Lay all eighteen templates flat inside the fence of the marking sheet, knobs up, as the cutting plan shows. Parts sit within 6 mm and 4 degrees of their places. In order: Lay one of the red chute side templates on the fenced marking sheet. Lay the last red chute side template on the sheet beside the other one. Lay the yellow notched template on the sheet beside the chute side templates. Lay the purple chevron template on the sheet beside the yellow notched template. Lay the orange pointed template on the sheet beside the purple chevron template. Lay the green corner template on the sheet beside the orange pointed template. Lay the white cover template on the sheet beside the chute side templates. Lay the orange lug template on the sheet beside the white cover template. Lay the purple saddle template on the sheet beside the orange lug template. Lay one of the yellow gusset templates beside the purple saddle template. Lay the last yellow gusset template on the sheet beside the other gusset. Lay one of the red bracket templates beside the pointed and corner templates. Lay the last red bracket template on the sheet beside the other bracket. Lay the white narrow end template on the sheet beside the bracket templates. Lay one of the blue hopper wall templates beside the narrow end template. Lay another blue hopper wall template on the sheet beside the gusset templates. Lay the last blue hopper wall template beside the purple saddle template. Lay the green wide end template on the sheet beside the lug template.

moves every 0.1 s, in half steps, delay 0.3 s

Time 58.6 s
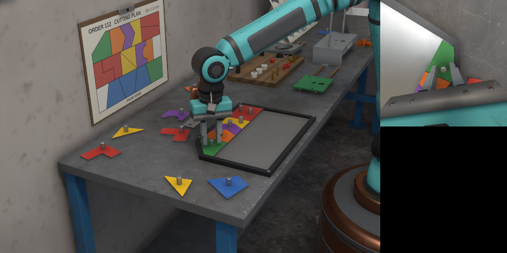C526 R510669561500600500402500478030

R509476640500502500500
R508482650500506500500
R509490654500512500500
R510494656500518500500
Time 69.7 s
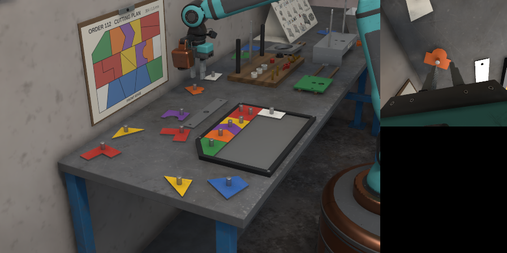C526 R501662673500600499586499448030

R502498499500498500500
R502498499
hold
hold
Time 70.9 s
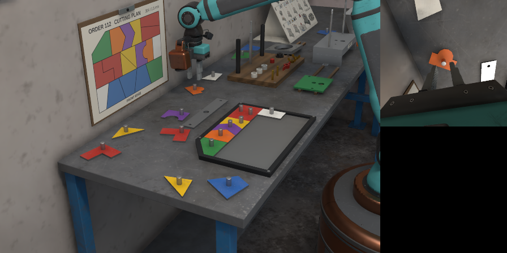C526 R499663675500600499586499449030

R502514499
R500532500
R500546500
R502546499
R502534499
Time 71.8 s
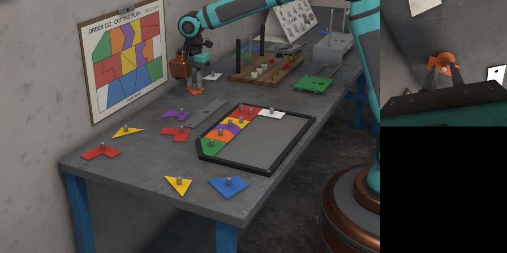C526 R499672675500600499586499449030

R502496499
R503480501
R503460498500504500500
R507428493500520500500
R513406484500540500500
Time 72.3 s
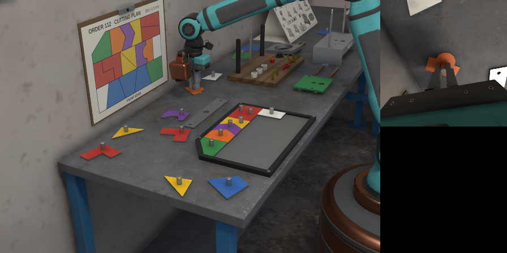C526 R499673674500600500586500449013

R529402461500564500500
R549414437500580500500
R565440414500590500500
R576460402500594500500
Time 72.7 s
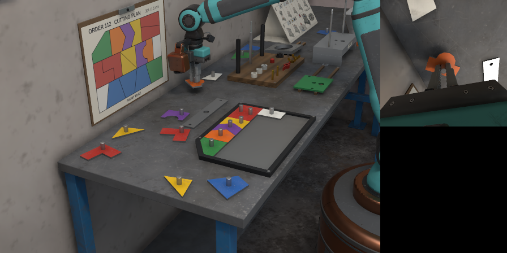C526 R500660673500600500577500437013

R580480394500596500500
R582490393500598500500
R582494393500598500500
R582496393498598501500
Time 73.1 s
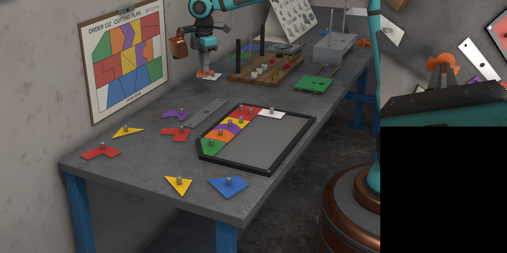C526 R510651660500600500539500408013

R583496392498598501500
R583498392498600501500
R580498391499600498500
R580500391499598498500
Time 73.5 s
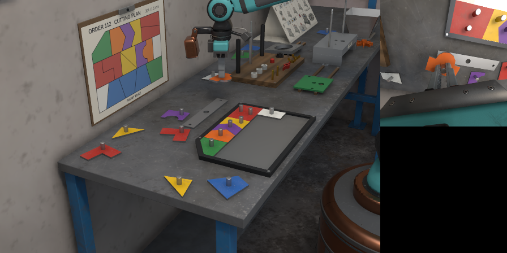C526 R524650641500600500480500402013

R580506394499598498500
R581514396498596501500
R573530406498590501500
R563546418500578500500
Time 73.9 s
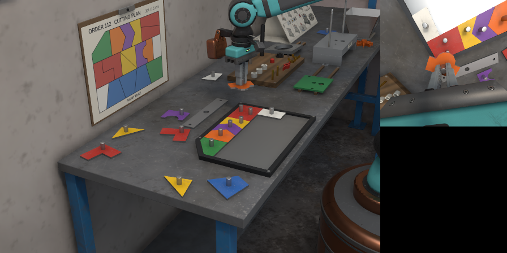C526 R539650622500600500427500431013

R542560444499552498500
R523564470499528498500
R509554489
R503540498
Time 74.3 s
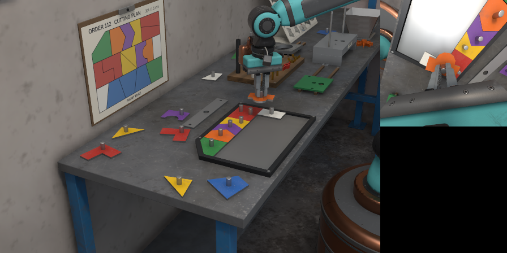C526 R552655605499600501402499481013

hold
R501508502
hold
hold
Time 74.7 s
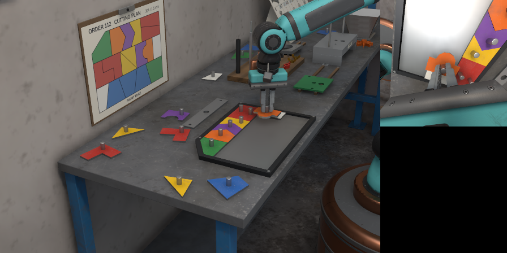C526 R555665601500600500400500493013

hold
R502506499
R502516499
R502520499
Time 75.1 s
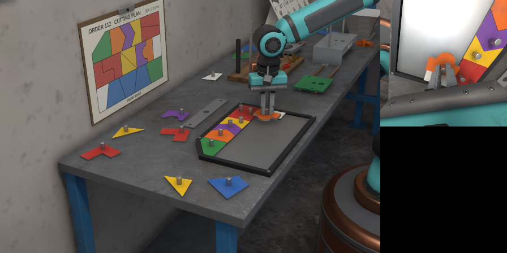C526 R555667601500600500400500493013

R501518502
R502512503
R502508506
hold
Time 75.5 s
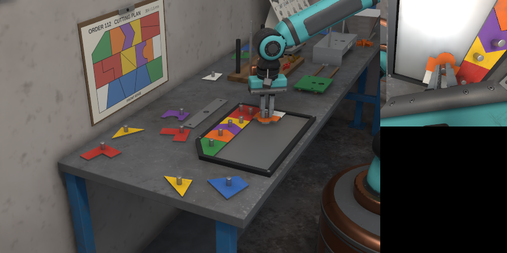C526 R555670601500600500400500493013

hold
hold
R501498502500500500517
hold
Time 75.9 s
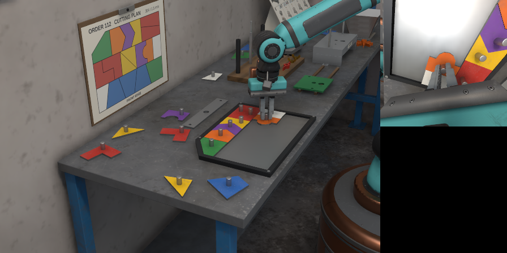C526 R555671602500600500400500493013

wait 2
R502494499
R502480499
R500462500
R485448506
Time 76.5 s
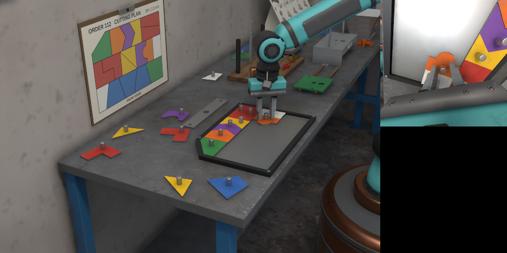C526 R555671602500600500400500493030

R460446513
R417454523500496500500
R380468534500494500500
R354482542500494500500
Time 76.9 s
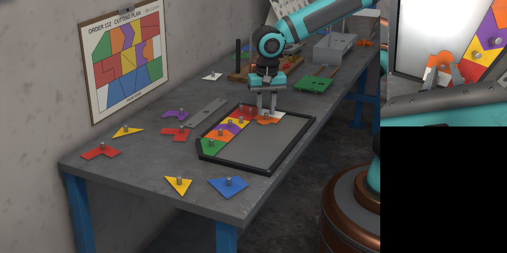C526 R554666602500600500400500493030

R345492543500494500500
R344496545501494502500
R345498543501494502500
R354500542499494503500
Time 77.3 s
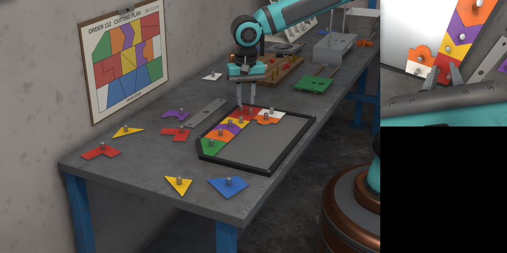C526 R535660607501600500401501490030

R366504539499494503500
R389506533
R413508526501498502500
R442512518
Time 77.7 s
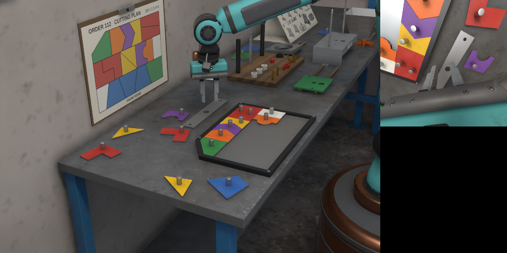C526 R507660614501600500401501486030

R464514511
R483510507
hold
R501498502
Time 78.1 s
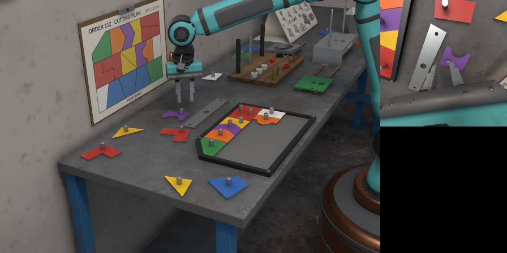C526 R490662619500600500401500484030

hold
hold
R503514501
R504532499
R504546499
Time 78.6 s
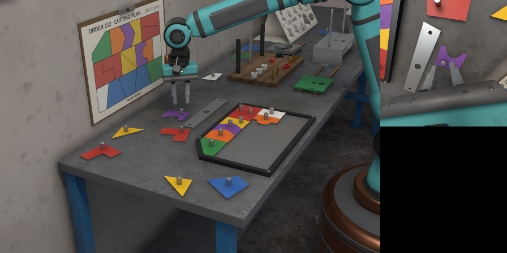C526 R487663620500600500401500484030

R503546501
R503534501
R503518501500498500470
hold
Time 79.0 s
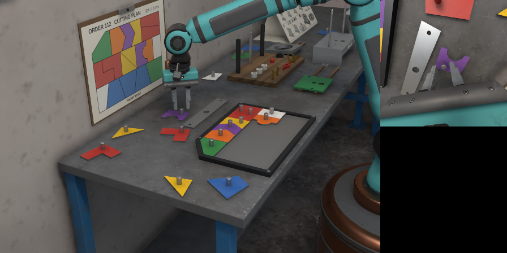C526 R487669619500600500401500484030

hold
R501498502
R501494502
R501480502
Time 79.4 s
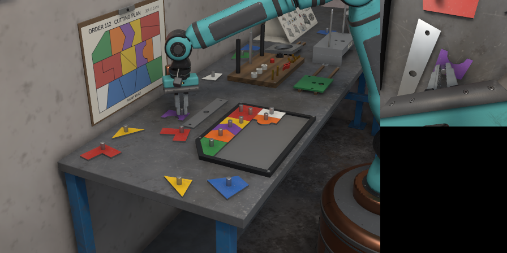C526 R488673619500600500401500483013

R503458501500496500500
R508430497500472500500
R515414494500446500500
R527416486498422501500
R540428480498410501500
R553444471500404500500
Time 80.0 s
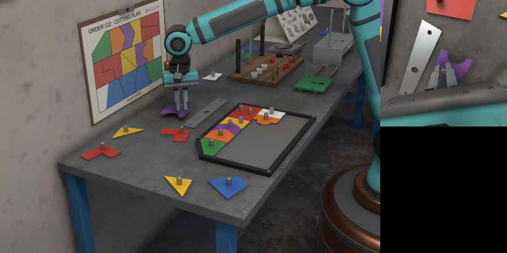C526 R488665619500600500403500474013

R562458467500402500500
R567470463500402500500
R570478464500402500500
R572486463499400498500
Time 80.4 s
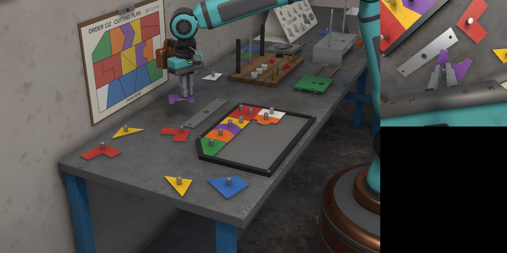C526 R494654616500600500426500433013

R572490463499400498500
R572494463499402498500
R570496461498402501500
R572498463498402501500
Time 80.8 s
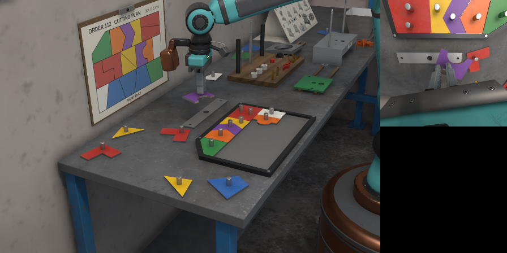C526 R506650609500600500478500402013

R572498463498400501500
R570500461499402498500
R570502461499402498500
R570510461499402498500
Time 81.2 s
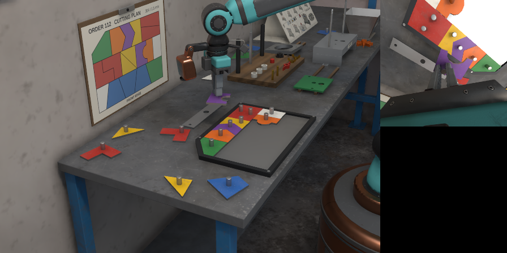C526 R518650603500600500539500408013

R570516464500402500500
R567528463500404500500
R562540467500410500500
R546554475499434498500
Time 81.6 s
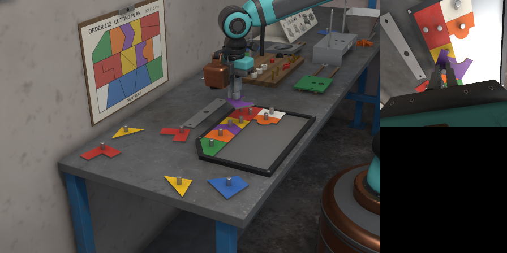C526 R532652595500600500589500454013

R530560487499462498500
R513554494
R506540498
R503520501
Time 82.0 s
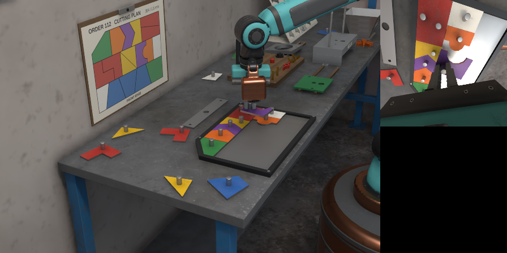C526 R541658590500600500600500499013

hold
hold
R503498501500498500500
hold
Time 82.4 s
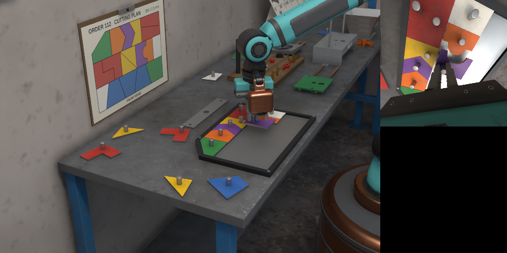C526 R543667589501600500600499505013

hold
R501506502
R499514503
R499520503
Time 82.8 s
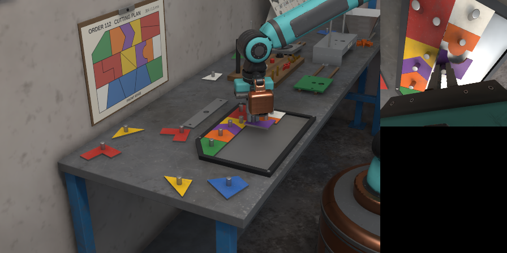C526 R543667589501600500600499506013

R501518504
R507512510
R510504518
R509500520
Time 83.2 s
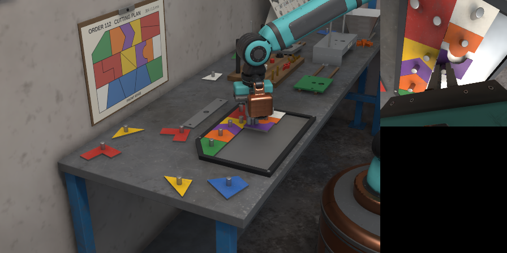C526 R542670589501600500600499506013

R507498517
hold
R503498505
hold
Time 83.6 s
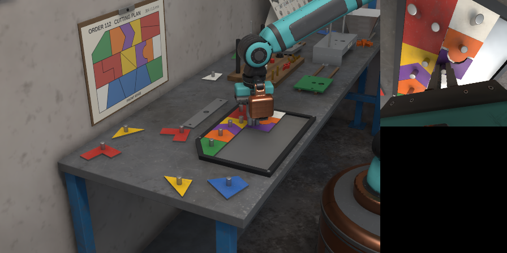C526 R543671592501600500600499506013

hold
hold
R501498502501502502517
hold
hold
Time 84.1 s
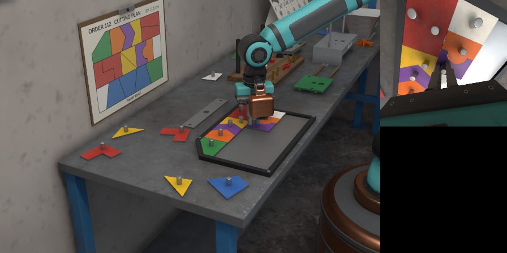C526 R544671593501600500600499506013

hold
R502494499
R502482499
R500466500
R488454501
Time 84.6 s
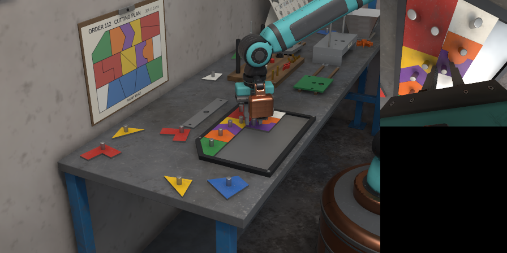C526 R544671593500600500600500505030

R471448500500498500500
R433454502
R398464500500496500500
R369478500500496500500
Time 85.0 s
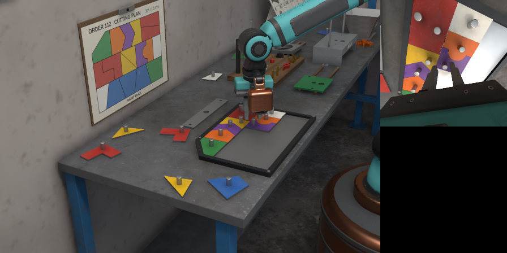C526 R542666593500600500600500505030

R359488500500494500500
R355494501
R353496502498494501500
R353498502
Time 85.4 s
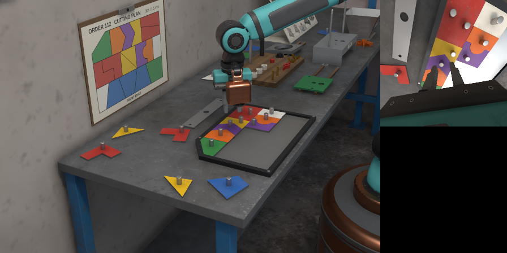C526 R524660593501600500600499508030

R353498502499494503500
R355498501501496502500
R355498501501496502500
R353498502500496500500
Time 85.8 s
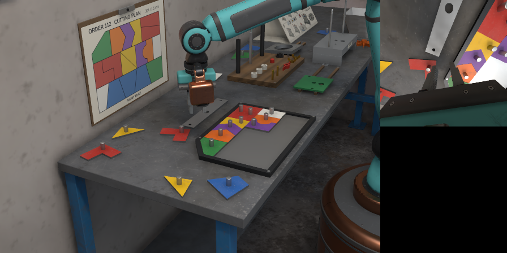C526 R497660592501600500599499511030

R356498502500494500500
R367500501
R384504500499496503500
R405506500
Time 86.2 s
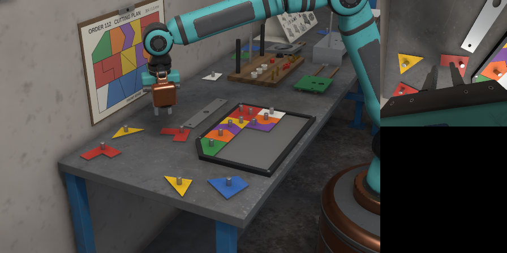C526 R471660592501600500599499513030

R427508499499498503500
R451510500
R470512502
R487508502
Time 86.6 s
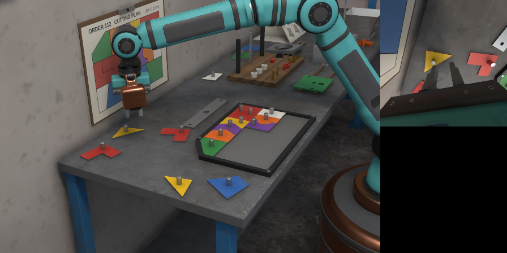C526 R450661592501600500599499516030

hold
hold
hold
hold
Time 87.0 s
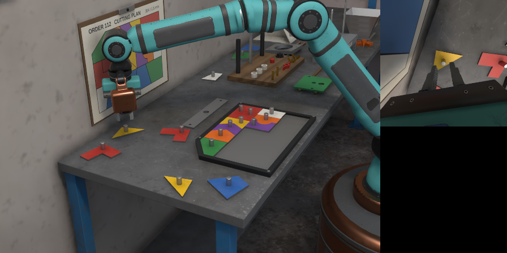C526 R444663592500600500599500516030

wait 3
R501512502
R501530502
R501544502
R501544502
R503532501
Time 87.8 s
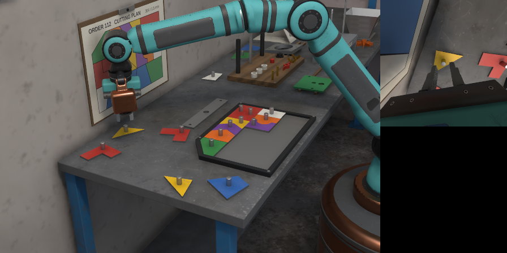C526 R444665592500600500599500516030

R503518501500500500470
R503506501
hold
hold
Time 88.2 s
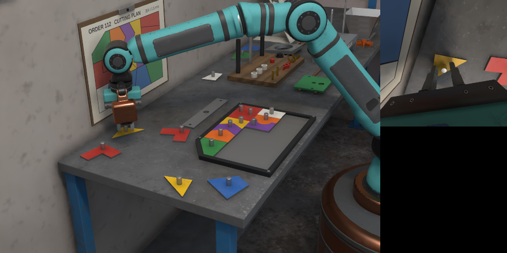C526 R444673592500600500599500516026

R501496502
R501480502
R503462501
R512440499
R528430498500502500500
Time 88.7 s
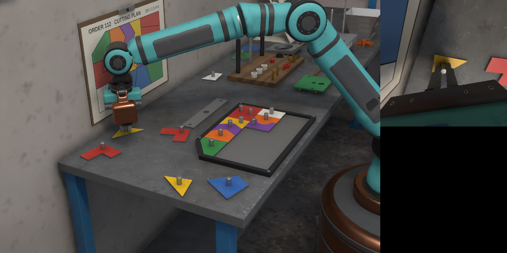C526 R444672592500600500599500516013

R563434493500506500500
R603444487500508500500
R637462483500510500500
R653476482500512500500
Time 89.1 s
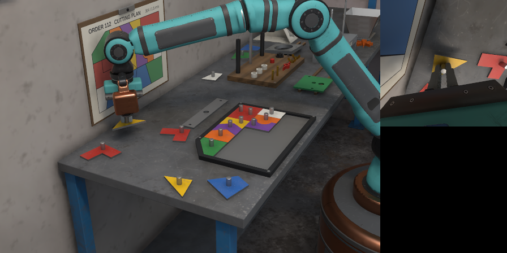C526 R448662591500600500599500515013

R658490483500514500500
R658496483500512500500
R658496483500512500500
R659496480499512498500
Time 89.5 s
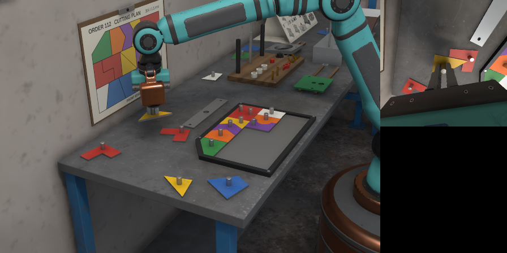C526 R470657589500600500600500509013

R660496482499512498500
R657496482499512498500
R657498482499512498500
R653500482500512500500
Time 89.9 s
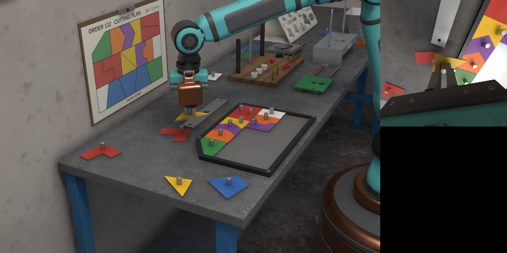C526 R498657586500600500600500501013

R638506485500510500500
R616512488500508500500
R579526492
R547534494499502498500
